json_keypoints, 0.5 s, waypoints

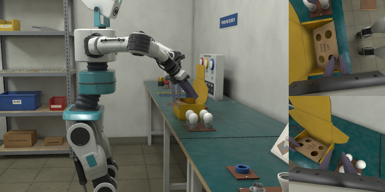R 545 -147 147, 60 25 -75, 37 -93 -2, 40. L 491 69 90, 1 -17 -98, -100 -2 0, 19. Base. Camera 215 -1750 393, 5 99 -15, 100 -5 0
{"right": {"points": [472.8, -177.4, 238.0, 534.2, -119.1, 147.8, 556.5, -174.8, 146.9]}, "left": {"points": [490.3, 90.3, 207.8, 472.0, 69.0, 89.5, 510.5, 69.8, 89.7]}, "base": [0.0, 0.0, 0.000]}

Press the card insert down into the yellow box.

{"right": {"points": [486.2, -203.7, 229.2, 558.5, -158.4, 135.3, 562.7, -240.3, 134.9]}, "left": {"points": [490.2, 90.2, 247.9, 473.8, 69.0, 129.6, 509.2, 69.8, 129.9]}}
